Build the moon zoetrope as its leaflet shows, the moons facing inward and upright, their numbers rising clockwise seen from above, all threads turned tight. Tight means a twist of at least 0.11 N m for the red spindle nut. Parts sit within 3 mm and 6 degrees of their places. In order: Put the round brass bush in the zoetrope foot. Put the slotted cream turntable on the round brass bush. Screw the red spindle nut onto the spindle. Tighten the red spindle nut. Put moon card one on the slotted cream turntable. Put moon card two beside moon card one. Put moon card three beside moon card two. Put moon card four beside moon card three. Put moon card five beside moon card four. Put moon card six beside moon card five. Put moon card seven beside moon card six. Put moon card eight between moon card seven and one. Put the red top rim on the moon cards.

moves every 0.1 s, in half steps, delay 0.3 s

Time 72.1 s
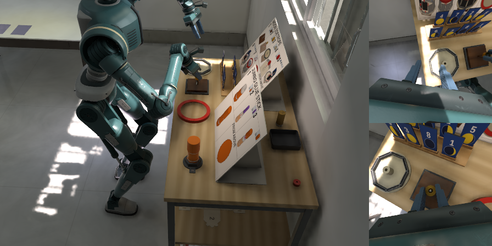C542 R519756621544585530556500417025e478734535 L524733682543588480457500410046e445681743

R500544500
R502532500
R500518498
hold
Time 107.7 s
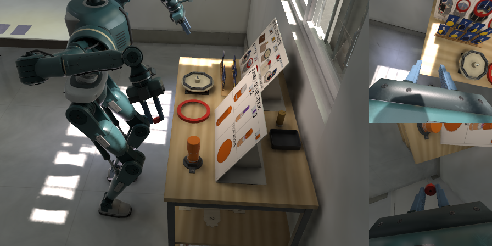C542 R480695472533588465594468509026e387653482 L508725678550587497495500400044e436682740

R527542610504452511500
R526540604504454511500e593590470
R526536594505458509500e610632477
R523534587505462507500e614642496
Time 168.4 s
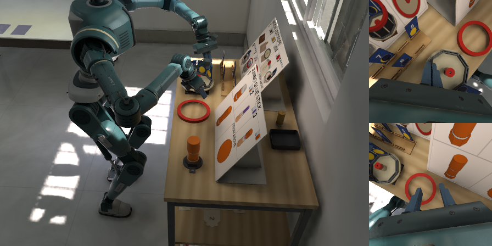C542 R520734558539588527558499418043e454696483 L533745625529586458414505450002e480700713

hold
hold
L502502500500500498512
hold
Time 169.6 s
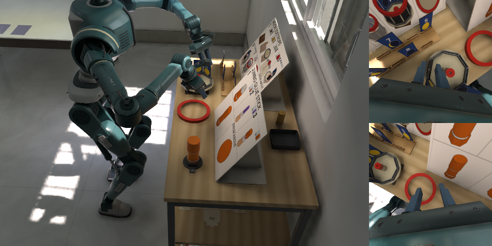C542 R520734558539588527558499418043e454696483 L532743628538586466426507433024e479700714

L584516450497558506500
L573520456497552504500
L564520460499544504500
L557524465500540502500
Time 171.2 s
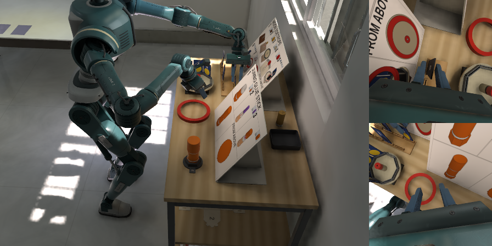C542 R520734558539588527558499418043e454696483 L565753608498587450400500504024e498699665

L493474503
L487454506
L461454513
L439470522
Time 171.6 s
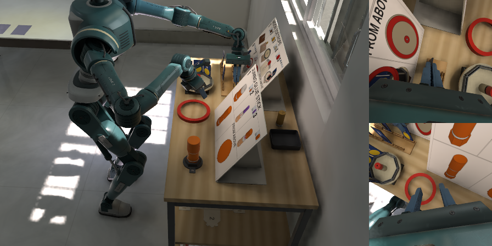C542 R520734558539588527558499418043e454696483 L565752608498587450400500504002e498698668

L422484527
L416486528500502502500
L421490525
L438492520
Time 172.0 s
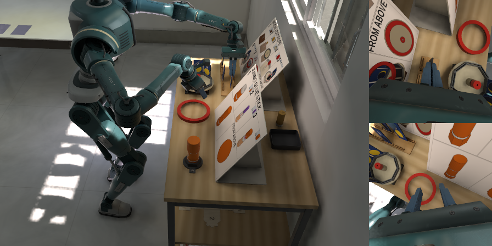C542 R520734558539588527558499418043e454696483 L557745610499587450400501504002e496698680

L459496513
L483498505
hold
hold
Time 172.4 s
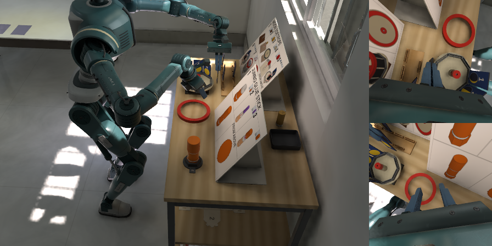C542 R520734558539588527558499418043e454696483 L541742616498587450400500505002e490700696

hold
L490498500500500498500
L480498500
L482502501
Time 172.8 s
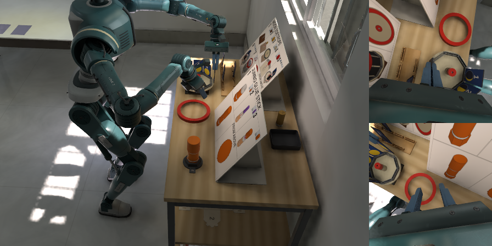C542 R520734558539588527558499418043e454696483 L539742616497586450400500505002e489700698

L490504500500498500500
L496506501
L498508502
L500512500
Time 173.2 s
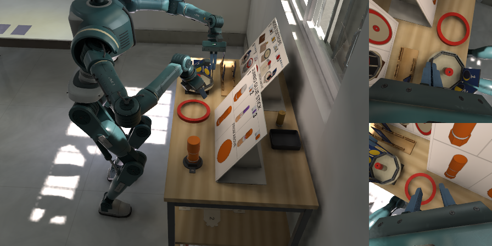C542 R520734558539588527558499418043e454696483 L536741616498587450400501505002e488700700

L500512500
L500512500
L502510500500498500500
L501506508500484498500
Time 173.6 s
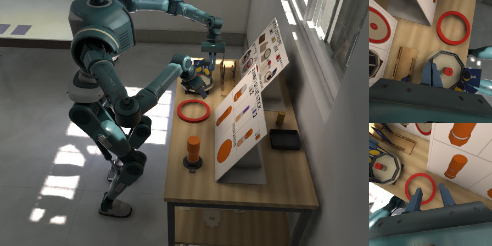C542 R520734558539588527558499418043e454696483 L535743617499587450400501504002e488701701

L499502518501466496500
L497500530501450494500
L494500533501440496500
L490502533501438496500
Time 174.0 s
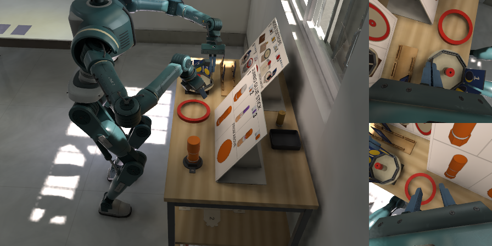C542 R520734558539588527558499418043e454696483 L536745617501587450400501499002e487702702

L487502530501440494500
L487500526503446496500
L488500520502454498500
L494500511502474498500
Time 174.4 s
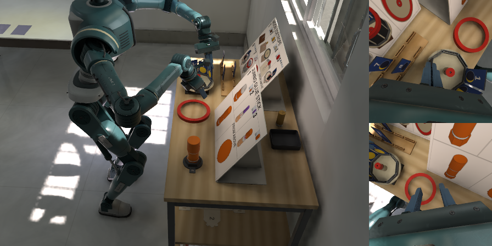C542 R520734558539588527558499418043e454696483 L534745624524586455409504460002e481701711

L499500504500490500500
hold
hold
L500500498500500498512
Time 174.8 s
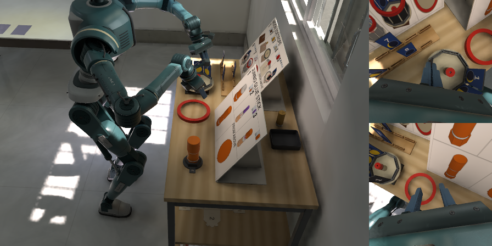C542 R520734558539588527558499418043e454696483 L531745628538586466425507434002e478702714

hold
hold
hold
L500496502500500500510
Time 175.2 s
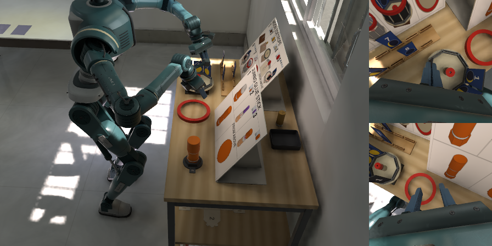C542 R520734558539588527558499418043e454696483 L531745628538586466426506433003e478702714

L503468505500502500500
L509440516500510502500
L527450545499528504500
L545476577499548506500
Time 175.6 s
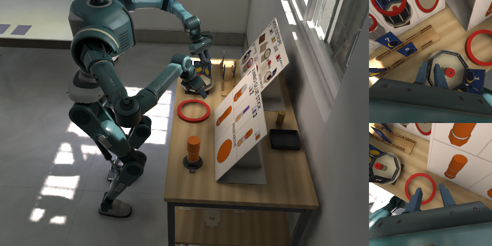C542 R520734558539588527558499418043e454696483 L531745628538586466426507433023e478702714

L556492595497558506500
L558496599497560506500
L556498597497558506500
L553500593497556506500
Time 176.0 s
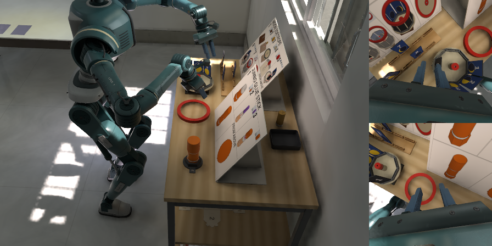C542 R520734558539588527558499418043e454696483 L539735640527587458412505453024e475696719

L543514577497548504500
L531532556498536502500
L515554531500518500500
L504568511502506500500
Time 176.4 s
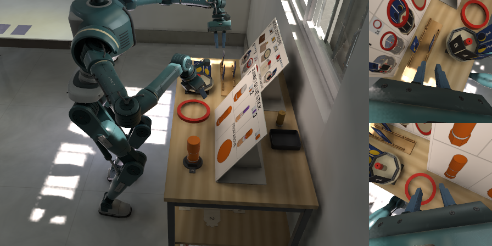C542 R520734558539588527558499418043e454696483 L550735658507587451401501488024e478695716

L500568502
L500558498
L500534500
L500512500
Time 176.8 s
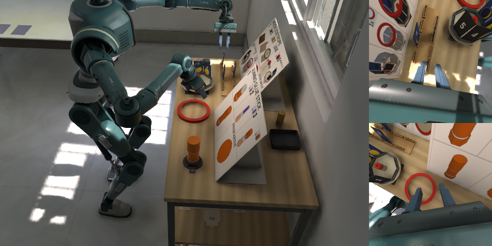C542 R520734558539588527558499418043e454696483 L554745666498586450400500505024e482698710

hold
hold
L500500500500500500476
hold
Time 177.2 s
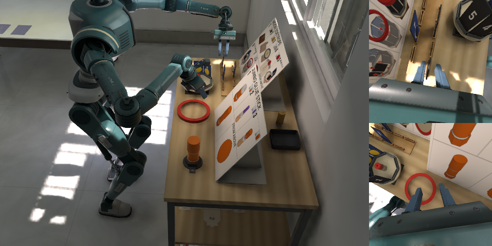C542 R520734558539588527558499418043e454696483 L554753666498587450400500505024e482701709

L498500500
L498494498
L495472483
L488448461
L477450421
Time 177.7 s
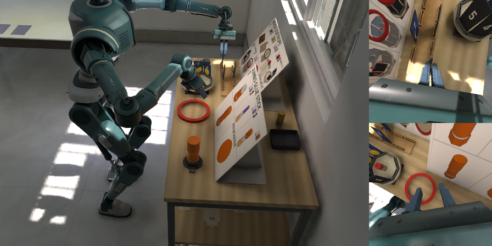C542 R520734558539588527558499418043e454696483 L554753666498587450400500505003e482701709

L470470395500500500500
L466486380
L466490378500500500500
L465492378
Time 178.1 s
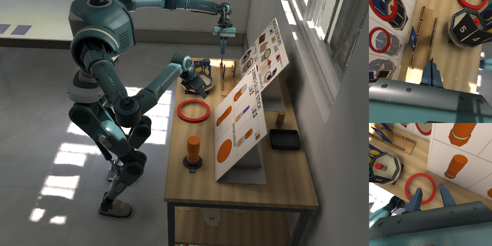C542 R519734558539588527558499418043e454696483 L551745658498587450400500504002e482699710

L468492383
L472492404e525496462
L480494429
L488496461
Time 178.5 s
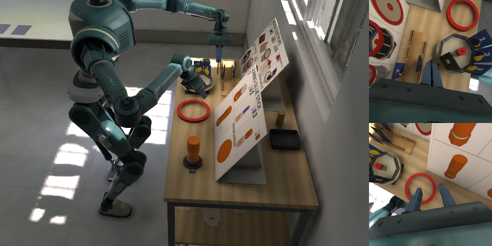C542 R520734558539588527558499418043e454696483 L544743632498587450400500504002e486700704

hold
hold
hold
hold
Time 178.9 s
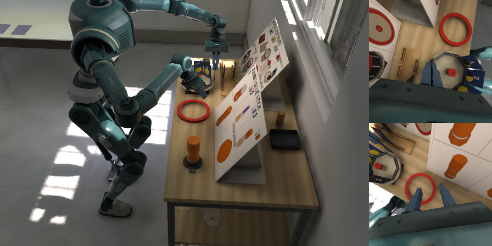C542 R520734558539588527558499418043e455696483 L539742616498587450400500505002e490700698

L489500502498502498500
L479498502496502497500
L481500503
L490504500
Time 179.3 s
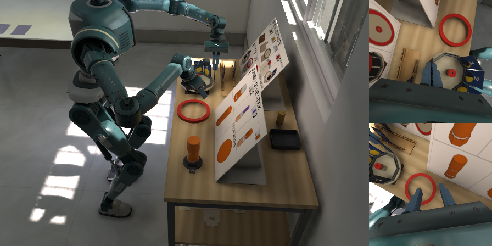C542 R520734558539588527558499418043e455696483 L539742616498586450400500505002e490700698

L496508499
L500508500
L500510500
L500512500
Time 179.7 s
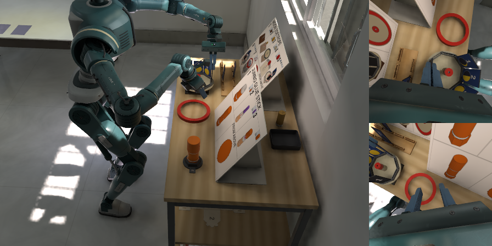C542 R520734558539588527558499418043e455696483 L536742616498586448400501505002e488700701

L500514500
L502512502500496500500
L500506510500482498500
L500502520501466496500
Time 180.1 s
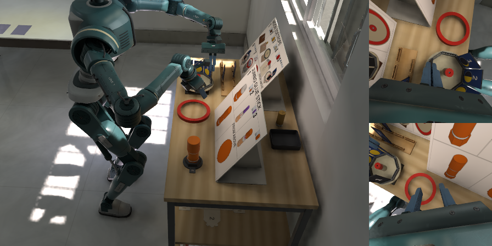C542 R520734558539588527558499418043e454696483 L535744616498586448400501506002e488701701

L499500530501450494500
L496502534501440494500
L492502533501436494500
L488500532503438496500
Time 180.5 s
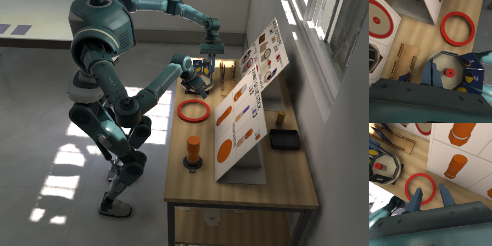C542 R520734558539588527558499418043e455696483 L536745618506586449400502492002e485702704

L487500526503444496500
L488502520503456496500
L494500511500474498500
hold
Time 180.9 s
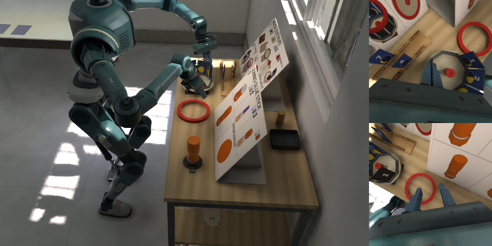C542 R520734558539588527558499418043e454696483 L533745625530585457414506450002e479701713

hold
hold
L502500500502500500512
hold
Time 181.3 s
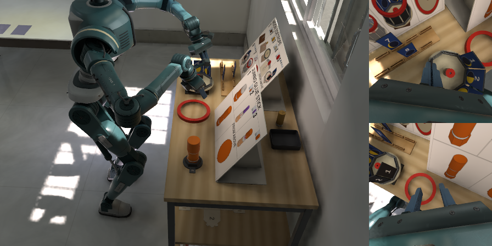C542 R520734558539588527558499418043e454696483 L532745628539585465426507433002e478702714

L500502500
hold
L502484500500502500510
L508452503500504500500
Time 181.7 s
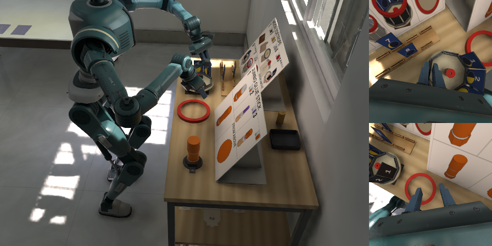C542 R520734558539588527558499418043e455696483 L532745628539585465426507433014e478702714

L530442511500520502500
L565456524499542506500
L588474530499556508500
L590482530499560508500
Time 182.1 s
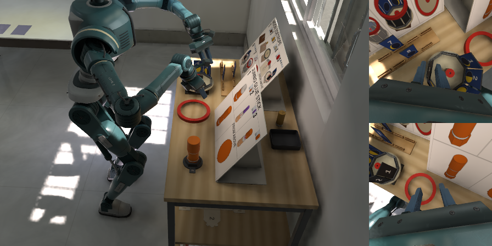C542 R520734558539588527558499418043e455696483 L533739628538585464424507436024e479698714

L582488531499558506500
L572494529497550504500
L565502526497542504500
L555512522500536502500
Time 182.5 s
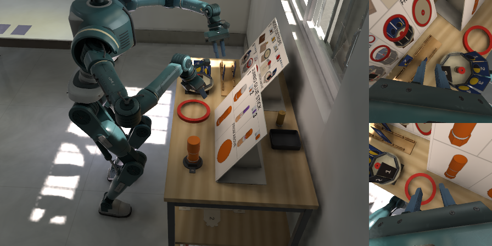C542 R520734558539588527558499418043e455696483 L549734634520587454406503465024e484696709

L540534517500526500500
L524556512502516500500
L511568508502508500500
L504568503
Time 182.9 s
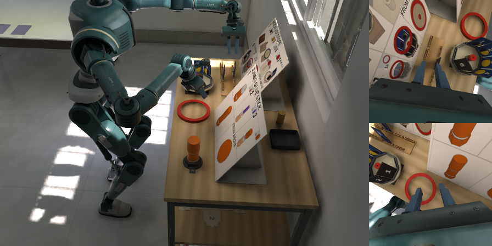C542 R520734558539588527558499418043e455696483 L563734639502586450400500497024e493693694

L500564500
L500548500
L500522500
hold
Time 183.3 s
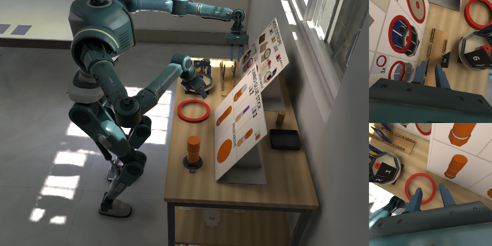C542 R520734558539588527558499418043e455696483 L567747641497587450400500505024e495697686

hold
hold
L502500500500500500476
L504500501
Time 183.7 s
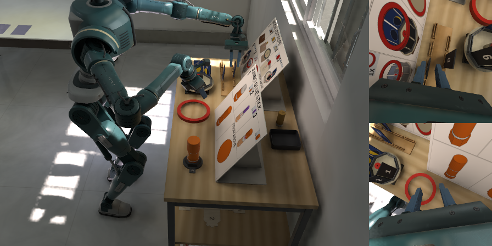C542 R520734558539588527558499418043e455696483 L566753641498587450400500505024e495699685

hold
L500494500
L496466497
L491436492
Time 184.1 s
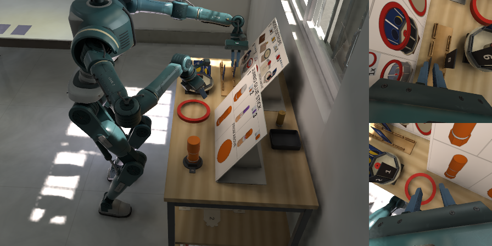C542 R520734558539588527558499418043e455696483 L567753641498587450400500505008e495699684

L472420475
L451420457
L433434442
L425448432500500500500
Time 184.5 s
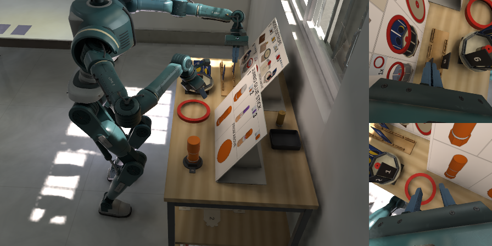C542 R520734558539588527558499418043e455696483 L566744639498587450400500505002e495697687

L423470430
L427492432
L444520448
L461544465
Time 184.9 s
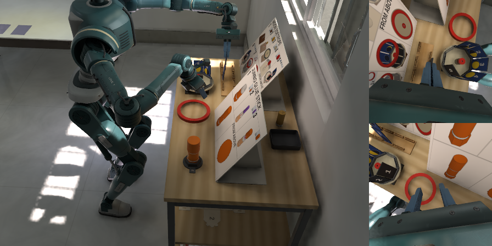C542 R520734558539588527558499418043e454696483 L549730625498587450400501505002e491694697

L479556480
L492550490
L496530497
hold
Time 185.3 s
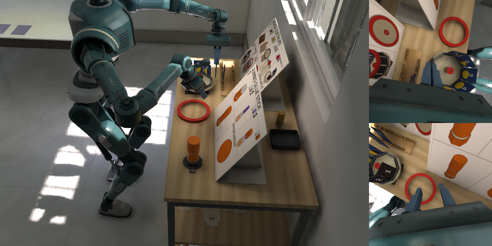C542 R520734558539588527558499418043e454696483 L540736617498587450400500505002e490697698

hold
hold
L490498500
L481498503
L481500503
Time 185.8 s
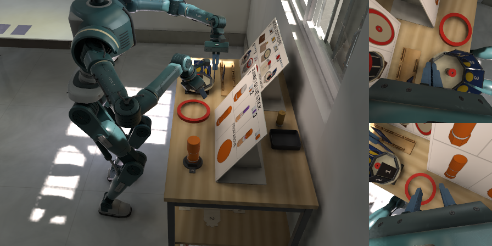C542 R520734558539588527558499418043e455696483 L539742616498587450400500505002e489700698

L490504500
L496508499500500500500
L498508500
L500510500
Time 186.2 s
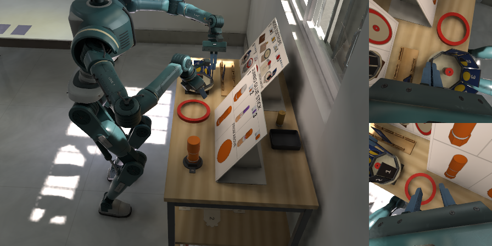C542 R520734558539588527558499418043e455696483 L536741616498587450400500505002e488700700

L500512500
L500512500
L502512502500496498500
L500512510500482498500
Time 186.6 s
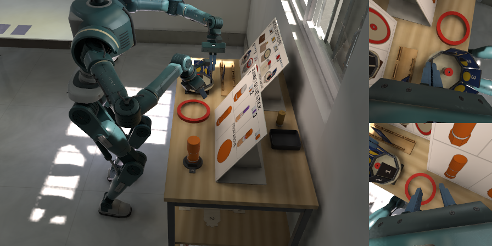C542 R520734558539588527558499418043e455696483 L536743616498586450400500505002e488701700

L500510520503464496500
L499510528503448496500
L496508532503440494500
L490500533501438494500
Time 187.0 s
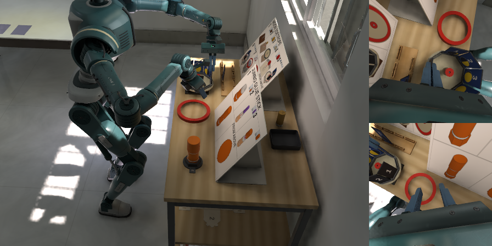C542 R519734558539588527558499418043e454696483 L536744618503586449400501496002e485702704

L488500532501438494500
L487500526503444496500
L488500520503454496500
L494500511500474498500
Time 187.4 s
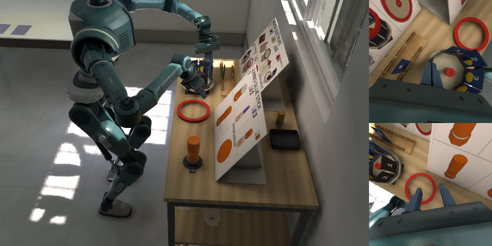C542 R519734558539588527558499418043e454696483 L534745623524586455408504460002e481702711

L499500504500490500500
hold
hold
L502500498500500498512
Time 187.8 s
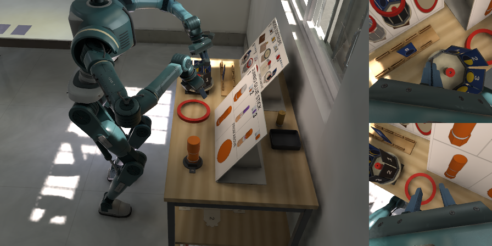C542 R520734558539588527558499418043e454696483 L531745628538586466425507434002e478702714

hold
hold
hold
L500496500500500500510
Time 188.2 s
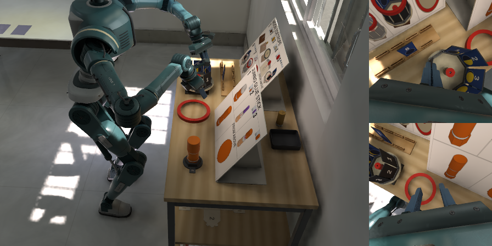C542 R520734558539588527558499418043e455696483 L532745628538586466426507433008e478702713

L504468501500506502500
L514440502500516502500
L535446508499538504500
L553468513499558508500
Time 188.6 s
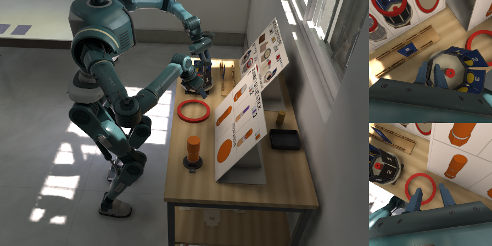C542 R520734558539588527558499418043e455696483 L532744628538586466426507433024e479701713

L562482515497568508500
L562492515497570508500
L553516513497562506500
L543540512497550504500
